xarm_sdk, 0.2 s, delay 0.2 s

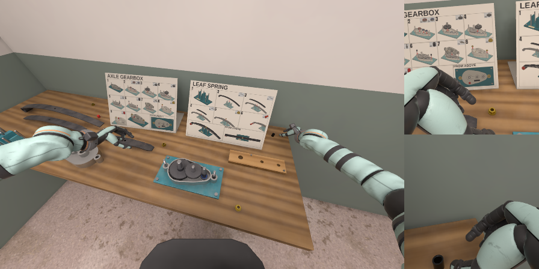R 642 -436 54, 53 41 -74, 62 -79 0, 17, tips 12 18 104, 13 60 105, 5 36 62. L 465 273 192, 12 -63 -77, -98 -18 0, 25, tips 13 -13 104, 13 -65 106, 5 -36 62. Base. Head 0 41. Camera 122 0 589, 69 0 -73, 0 -100 0
right.set_servo_cartesian([641.8, -436.1, 53.9, 179.8, -42.0, 38.1])
right.set_gripper_position(183)
right.move_thumb(12.5, 18.3, 104.2)
right.move_index(13.0, 60.4, 105.3)
right.move_middle(4.8, 36.1, 61.9)
left.set_servo_cartesian([464.6, 273.2, 191.6, -179.7, -39.9, -79.8])
left.set_gripper_position(262)
left.move_thumb(12.5, -13.4, 104.4)
left.move_index(12.5, -65.3, 105.7)
left.move_middle(5.4, -36.4, 62.3)
base.move(0.0, 0.0, 0.0)
head.move(0.0, 41.4)

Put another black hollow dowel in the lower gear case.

right.set_servo_cartesian([647.7, -429.9, 46.3, 179.6, -42.0, 38.1])
right.set_gripper_position(140)
right.move_thumb(12.5, 22.3, 103.7)
right.move_index(13.0, 56.4, 104.8)
right.move_middle(4.7, 36.1, 62.0)
left.set_servo_cartesian([464.9, 273.1, 191.5, -179.7, -40.0, -79.8])
left.set_gripper_position(260)
left.move_thumb(12.5, -13.5, 104.5)
left.move_middle(5.4, -36.6, 61.9)
base.move(0.1, -0.2, 0.0)
